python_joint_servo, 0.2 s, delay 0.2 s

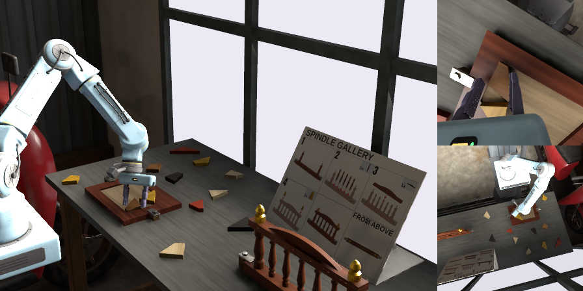R joints -41 53 -48 120 17 52 -80, 435 -6 38, -32 -27 -91, -65 76 0, 46. Torso joints 537. Base. Camera -261 -1470 842, 54 76 -36, 81 -58 -1
arm.servo_j([-0.716, 0.929, -0.834, 2.089, 0.291, 0.906, -1.396])
arm.gripper.move(0.046)
torso.move(0.537)
base.move(0.000, 0.000, 0.000)

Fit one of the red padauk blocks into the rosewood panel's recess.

arm.servo_j([-0.737, 0.889, -0.862, 2.091, 0.240, 0.948, -1.387])
